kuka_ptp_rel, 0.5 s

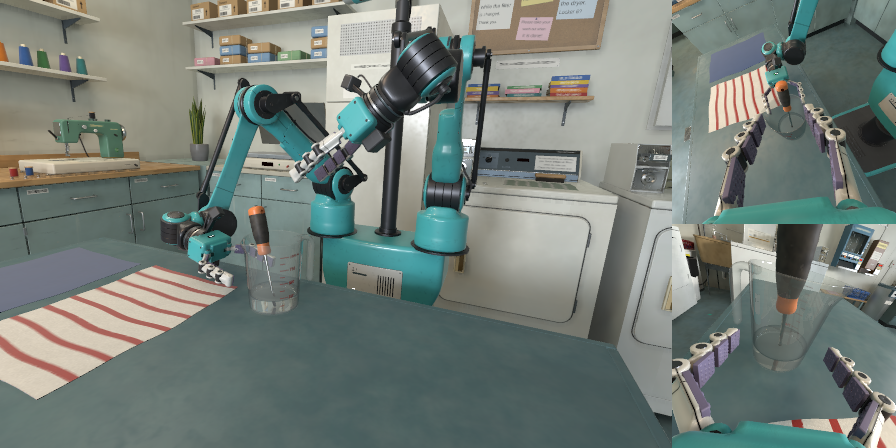R joints 24 51 156 77 107 86, 522 -136 62, 10 97 -22, 99 -10 0, 116. L joints 2 17 106 50 97 80, 526 0 281, -10 -76 -64, -98 17 -5, 60. Torso joints 13. Camera 1098 300 344, -89 -39 -24, -41 91 3

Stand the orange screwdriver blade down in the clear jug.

R: PTP_REL {A1 5.94, A2 -8.96, A3 -6.59, A4 -0.15, A5 -0.01, A6 -0.40}
L: PTP_REL {A1 0.03, A2 0.10, A3 -0.09, A4 -0.01, A5 0.05, A6 -0.01}
